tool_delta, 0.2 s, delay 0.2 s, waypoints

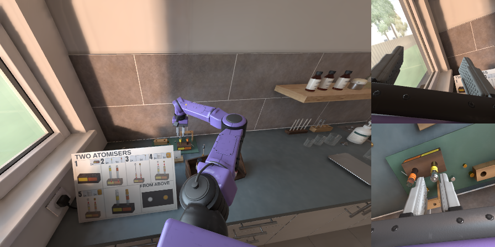R -32 503 656, 0 100 0, -100 0 4, 24. L -321 55 -150, -29 -23 93, 78 50 37, 94. Base. Head -75 33. Camera 648, 0 54 84, 100 0 0

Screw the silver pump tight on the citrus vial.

R501503514500500500500 L499499500500500500500 B501500500
